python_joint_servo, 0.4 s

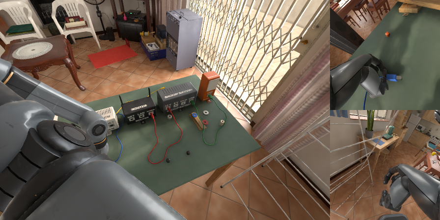R joints 92 85 -79 123 -92 115 -8, 415 -268 284, 28 -2 -96, -40 -91 -9, 7, tips 17 30 107, 25 63 109, 6 44 75, -13 40 67. L joints 26 118 -90 129 -86 41 46, 146 399 4, 21 26 -94, 78 53 32, 0, tips 16 -41 107, 25 -55 108, 6 -44 71, -13 -40 63. Torso joints 665. Base. Head 35 50. Camera 113 44 615, 53 37 -77, 57 -82 0
right.servo_j([1.602, 1.490, -1.385, 2.153, -1.609, 2.001, -0.139])
right.gripper.move(0.007)
right.move_thumb(0.017, 0.030, 0.107)
right.move_index(0.025, 0.063, 0.109)
right.move_middle(0.006, 0.044, 0.075)
right.move_ring(-0.013, 0.040, 0.067)
left.servo_j([0.452, 2.067, -1.568, 2.245, -1.498, 0.719, 0.805])
left.gripper.move(0.000)
left.move_thumb(0.016, -0.041, 0.107)
left.move_index(0.025, -0.055, 0.108)
left.move_middle(0.006, -0.044, 0.071)
left.move_ring(-0.013, -0.040, 0.063)
torso.move(0.665)
base.move(0.000, 0.000, 0.000)
head.move(0.611, 0.874)

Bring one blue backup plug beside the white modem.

right.servo_j([1.603, 1.488, -1.385, 2.151, -1.609, 2.002, -0.137])
right.gripper.move(0.008)
right.move_thumb(0.017, 0.029, 0.107)
right.move_ring(-0.013, 0.040, 0.066)
left.servo_j([0.453, 2.067, -1.564, 2.245, -1.496, 0.721, 0.806])
left.move_thumb(0.020, -0.056, 0.098)
left.move_index(0.024, -0.040, 0.098)
left.move_middle(0.006, -0.044, 0.067)
left.move_ring(-0.013, -0.041, 0.060)
